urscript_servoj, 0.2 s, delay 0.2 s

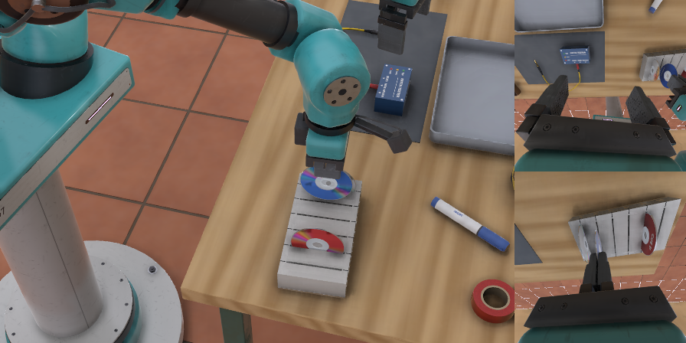R joints -30 53 85 -21 55 27, 655 57 122, 0 0 -100, 30 -96 0, 1. L joints -7 34 86 -22 65 17, 672 280 235, 0 0 -100, 0 -100 0, 94. Camera 969 -658 1014, -34 56 -75, 88 48 -4
servoj([-0.5260, 0.9198, 1.4817, -0.3713, 0.9561, 0.4745]) # right
rq_move(253) # right
servoj([-0.1219, 0.5860, 1.4968, -0.3851, 1.1310, 0.2993]) # left
rq_move(0) # left

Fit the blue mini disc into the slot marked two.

servoj([-0.5235, 0.9250, 1.4867, -0.3745, 0.9452, 0.4766]) # right
rq_move(255) # right
